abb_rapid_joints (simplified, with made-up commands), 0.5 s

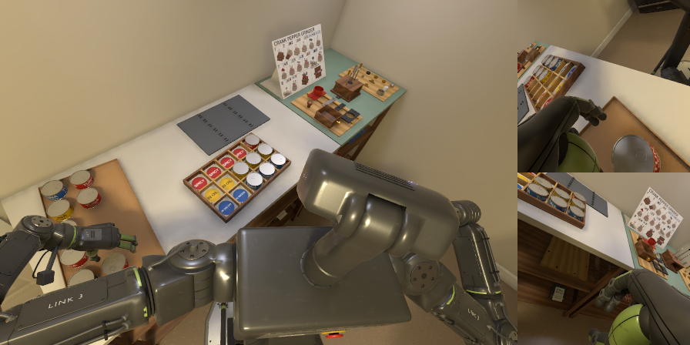R joints -48 49 64 134 88 -73 -15, 274 -398 146, 7 5 -100, 92 38 9, 28, tips 15 25 124, 24 68 125, 6 69 125, -10 40 66, -22 39 59. L joints 55 119 -90 106 142 -63 -110, 173 485 79, -1 -1 -100, -31 95 -1, 83, tips 15 2 124, 23 -96 125, 6 -96 126, -10 -40 66, -21 -39 60. Torso joints 458. Base. Camera -90 165 851, 59 -14 -80, -7 -99 12
T_ROB_R: MoveAbsJ [-48.2,48.7,64.2,133.9,87.8,-73.1,-15.4], v10, fine, tool0;
T_ROB_R: g_MoveTo 28.3;
T_ROB_R: Set_thumb [15.3,25.2,124.2];
T_ROB_R: Set_index [23.7,68.3,125.4];
T_ROB_R: Set_middle [5.9,68.7,124.8];
T_ROB_R: Set_ring [-9.7,40.4,65.8];
T_ROB_R: Set_little [-21.7,39.2,59.5];
T_ROB_L: MoveAbsJ [55.4,119.2,-90.2,106.3,141.7,-62.8,-110.2], v10, fine, tool0;
T_ROB_L: g_MoveTo 82.8;
T_ROB_L: Set_thumb [14.9,2.0,124.4];
T_ROB_L: Set_index [23.3,-95.7,125.1];
T_ROB_L: Set_middle [6.2,-95.8,125.5];
T_ROB_L: Set_ring [-9.8,-40.2,66.1];
T_ROB_L: Set_little [-21.4,-39.2,59.7];
Set_torso [458.3];
Set_base [0.0,0.0,0.0];

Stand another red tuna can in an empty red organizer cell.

T_ROB_R: g_MoveTo 28.4;
T_ROB_R: Set_thumb [15.0,24.9,123.9];
T_ROB_R: Set_index [23.8,68.7,125.1];
T_ROB_R: Set_middle [5.9,68.8,124.8];
T_ROB_R: Set_ring [-9.8,40.1,65.4];
T_ROB_R: Set_little [-21.6,39.3,59.5];
T_ROB_L: MoveAbsJ [55.6,118.2,-91.7,101.9,141.1,-66.9,-115.8], v50, fine, tool0;
T_ROB_L: g_MoveTo 82.9;
T_ROB_L: Set_thumb [15.0,2.0,124.4];
T_ROB_L: Set_middle [6.2,-96.3,125.5];
T_ROB_L: Set_ring [-9.8,-40.2,65.7];
T_ROB_L: Set_little [-21.2,-39.2,59.7];
